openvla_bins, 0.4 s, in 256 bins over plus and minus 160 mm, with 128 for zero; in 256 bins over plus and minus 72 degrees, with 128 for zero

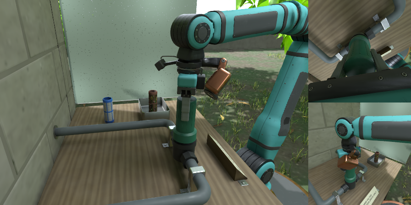R 94 27 608, 0 92 38, 22 -37 90, 56. Camera 452, 0 -92 -38

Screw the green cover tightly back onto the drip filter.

128 128 128 128 136 131 105
